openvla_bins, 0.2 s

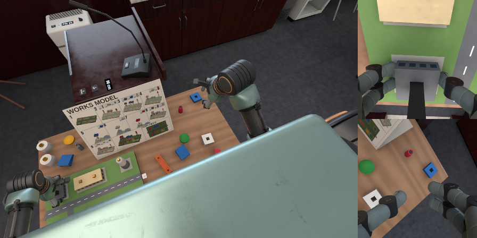R 105 -95 643, -17 4 98, 17 -98 7, 27, tips 0 -23 145, 12 22 146, -12 22 146. L -526 324 716, -16 52 84, 38 82 -43, 50, tips 0 33 145, 12 -34 147, -12 -34 147. Base. Camera 830, 0 -46 -89

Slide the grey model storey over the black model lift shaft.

128 128 128 128 128 128 55 128 128 128 128 128 128 128 128 128 128 128 128 128 128 128 106 128 132 128 128 124 128 128 124 128 128 128 128
